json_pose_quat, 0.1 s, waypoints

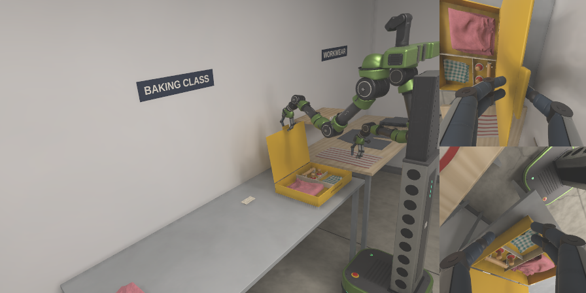R 364 -273 168, 10 25 -96, -82 56 6, 59, tips 0 -39 146, 12 38 147, -12 38 147. L 730 64 417, 12 1 -99, 99 7 12, 23, tips 0 21 145, 12 -19 147, -12 -19 146. Base. Camera -526 1801 1040, 72 -61 -32, -67 -73 -10
{"right": {"position": [0.364, -0.273, 0.168], "rotation": [0.103, -0.459, 0.878, 0.087], "gripper": 0.059, "thumb": [0.000, -0.039, 0.146], "index": [0.012, 0.038, 0.147], "middle": [-0.012, 0.038, 0.147]}, "left": {"position": [0.730, 0.064, 0.417], "rotation": [0.042, 0.682, 0.729, 0.045], "gripper": 0.023, "thumb": [0.000, 0.021, 0.145], "index": [0.012, -0.019, 0.147], "middle": [-0.012, -0.019, 0.146]}, "base": [0.000, 0.000, 0.000]}

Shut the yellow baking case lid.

{"right": {"position": [0.364, -0.274, 0.168], "rotation": [0.101, -0.460, 0.878, 0.083], "gripper": 0.060}, "left": {"position": [0.685, 0.064, 0.423], "rotation": [0.035, 0.682, 0.729, 0.038], "gripper": 0.022, "thumb": [0.000, 0.020, 0.145], "index": [0.012, -0.020, 0.146], "middle": [-0.012, -0.020, 0.146]}, "base": [0.000, -0.001, 0.000]}
